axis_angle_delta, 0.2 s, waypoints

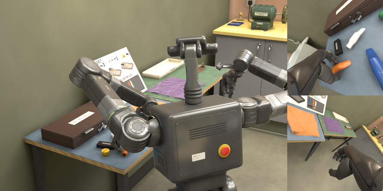R 403 -379 156, 0 0 -100, 99 -17 0, 36, tips 15 21 125, 21 72 125, 4 73 125, -12 73 122, -27 75 109. L 335 165 19, -13 6 -99, -39 -92 0, 36, tips 15 -21 125, 23 -72 126, 7 -73 125, -10 -40 66, -21 -39 59. Base. Camera -1080 633 862, 86 -34 -37, -37 -93 -2

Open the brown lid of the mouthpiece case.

right thumb: 0.0 0.0 0.0; index: 0.0 -0.1 0.0; ring: 0.0 0.0 0.0; little: 0.0 0.0 0.0
left position: 0.0 0.0 9.5; rotation: -0.28 -0.56 -0.78 10.9; gripper: 3.6; thumb: 0.0 0.0 0.0; index: 0.0 0.0 0.0; middle: 0.0 0.0 0.0; ring: 0.0 0.0 0.0; little: 0.0 0.0 0.0
base: 0.0 0.0 0.0
